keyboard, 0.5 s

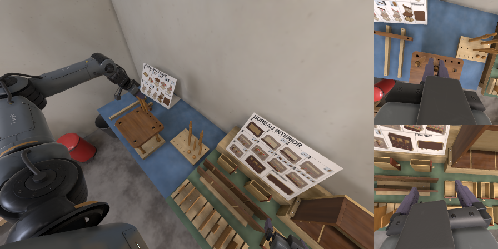R 352 611 -75, 45 80 39, 81 -17 -56, 94. L -287 591 598, 27 93 26, 70 0 -72, 14. Base. Head 46 57. Camera 997, 0 84 54, 100 0 0

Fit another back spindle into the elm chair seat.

L> a5 f7 w5 x14
